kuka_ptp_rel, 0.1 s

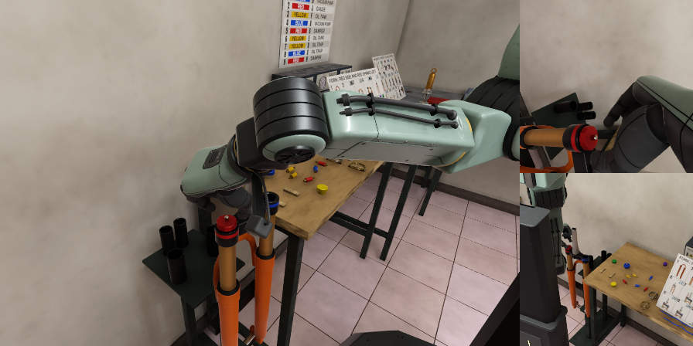R joints -43 6 94 -43 -83 26, 517 204 325, 5 -50 -87, 99 11 0, 26, tips 18 25 148, 20 87 150, 8 53 85, -13 49 76. Torso joints 819. Base. Camera 300 551 622, 35 -80 -48, -91 -42 3

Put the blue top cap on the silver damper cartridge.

PTP_REL {A1 0.02, A2 -0.01, A3 0.29, A4 0.03, A5 -0.19, A6 -0.21}
GRIP(24.8)
SET_middle({middle_x -0.5, middle_y 0.0, middle_z 1.9})
